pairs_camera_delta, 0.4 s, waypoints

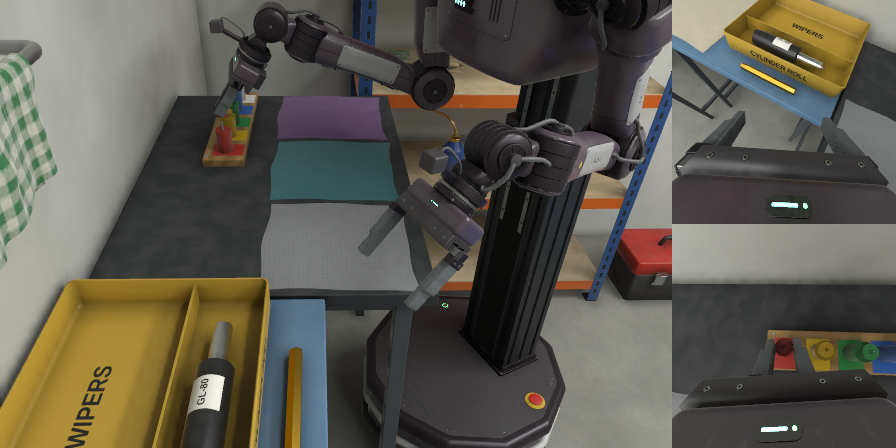R -243 -247 1198, -56 72 42, -14 -58 80, 25. L 72 64 750, -64 75 15, -45 -53 72, 110. Base. Camera 1422, 1 -81 -58

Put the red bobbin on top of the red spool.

R: position x=+0 y=+4 z=+4 rotation rx=+0.0 ry=+0.1 rz=+0.0 grip=-3 | L: position x=+0 y=+0 z=+0 | base forward=+0 left=+0 turn_left=+0.0
